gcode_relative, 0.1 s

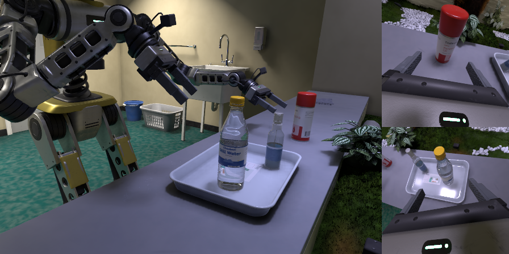R 537 -113 221, 65 30 -69, 42 -91 0, 108. L 582 431 109, 90 -3 -43, -4 -100 0, 110. Camera 890 -602 321, -54 79 -28, 82 58 3

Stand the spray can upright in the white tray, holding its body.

T2 G91 G1 X6.0 Y-0.4 Z-2.8
